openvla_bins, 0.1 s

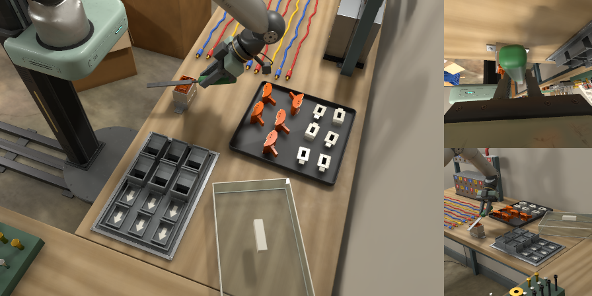R -45 -187 997, -70 44 56, 1 80 -61, 26. Base. Camera 814, 2 -57 -82

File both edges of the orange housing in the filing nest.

124 132 127 130 141 142 45 128 128 128
